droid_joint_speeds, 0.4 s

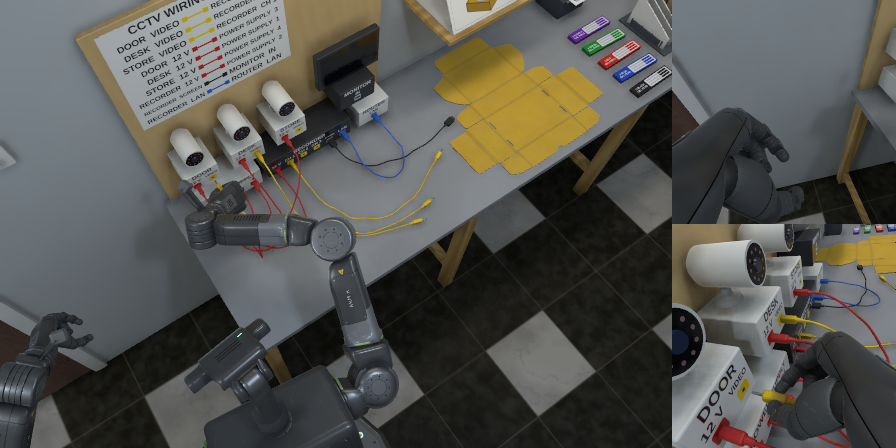R joints 136 13 -108 79 -115 95 -22, 711 -105 965, 70 10 -71, 14 -99 0, 1, tips 16 35 124, 16 58 125, 7 45 63, -10 43 56, -22 42 51. L joints 153 76 -87 112 -78 86 -115, 465 297 1055, 11 -46 -88, -97 -24 0, 17, tips 15 -25 124, 15 -70 125, 6 -43 74, -10 -40 66, -21 -39 59. Torso joints 103. Base. Camera -114 -67 2246, 41 -18 -89, -45 -89 -3

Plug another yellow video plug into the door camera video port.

[-0.03, -0.04, -0.01, -0.13, -0.01, -0.05, -0.07, 1.00, 0.000, 0.000, 0.000, 0.000, 0.000, 0.000, 0.000, 0.000, 0.000, 0.000, 0.000, 0.000, 0.000, 0.000, 0.000, 0.00, 0.00, 0.00, 0.00, 0.00, 0.00, 0.00, 0.83, 0.000, 0.000, 0.000, 0.000, 0.000, 0.000, 0.000, 0.000, 0.000, 0.000, 0.000, 0.000, 0.000, 0.000, 0.000, 0.000, 0.000, 0.000, 0.000]
